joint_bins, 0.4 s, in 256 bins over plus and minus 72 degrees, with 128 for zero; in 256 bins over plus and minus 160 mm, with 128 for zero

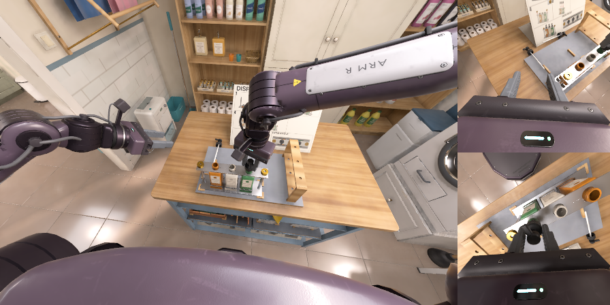R joints 127 12 -122 108 -57 27 -152, 426 -23 1072, -1 1 -100, 41 91 0, 31. L joints 131 107 -123 132 -53 6 -101, 454 276 1128, 59 -49 -64, -64 -77 0, 50. Torso joints 808. Base. Camera 129 12 1512, 61 8 -79, 13 -99 0

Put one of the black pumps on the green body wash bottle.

127 127 127 128 129 125 128 1 128 128 128 128 128 128 128 115 128 128 128 128
